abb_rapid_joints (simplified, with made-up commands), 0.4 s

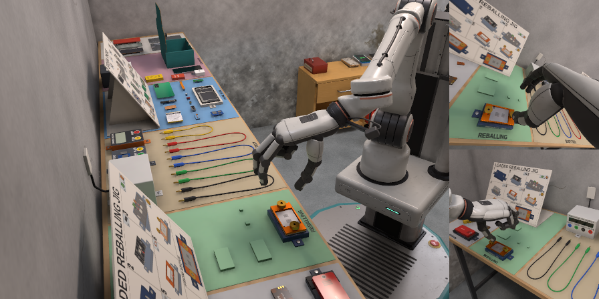R joints -12 -11 119 -73 59 73, 593 -34 124, 25 -15 -96, 67 -69 28, 70, tips 21 21 177, 34 112 178, 9 113 178, -14 57 93, -30 55 85. Torso joints 278. Base. Camera 1254 452 721, -59 -61 -53, -70 71 -4
MoveAbsJ [-12.3,-11.4,119.0,-72.9,59.1,72.7], v10, fine, tool0;
g_MoveTo 70.0;
Set_thumb [21.3,20.9,176.7];
Set_index [33.6,111.9,178.2];
Set_middle [9.3,112.6,178.1];
Set_ring [-13.8,57.1,93.3];
Set_little [-30.1,55.4,84.6];
Set_torso [278.1];
Set_base [0.0,0.0,0.0];

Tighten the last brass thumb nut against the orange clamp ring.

MoveAbsJ [-4.0,-20.2,127.1,-64.9,36.6,62.2], v100, fine, tool0;
g_MoveTo 70.1;
Set_thumb [21.4,21.2,176.8];
Set_index [33.5,112.0,178.1];
Set_middle [9.3,112.0,178.0];
Set_ring [-13.9,57.1,93.5];
Set_little [-30.4,55.4,84.8];
Set_base [-0.3,0.0,0.0];
